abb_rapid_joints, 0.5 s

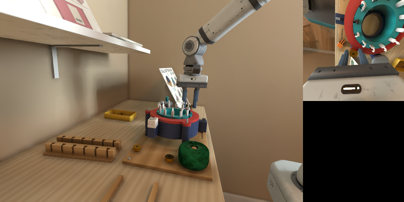R joints 23 9 117 0 54 46, 449 -163 907, 0 0 -100, 93 36 0, 31. Torso joints 359. Base. Camera 362 482 1060, 36 -91 -22, -93 -37 3
MoveAbsJ [22.8,9.0,117.2,0.1,53.6,45.8], vmax, fine, tool0;
g_MoveTo 30.6;
Set_torso [359.4];
Set_base [0.0,0.0,0.0];

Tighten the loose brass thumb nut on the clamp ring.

MoveAbsJ [22.9,9.1,117.1,0.2,53.8,-24.0], vmax, fine, tool0;
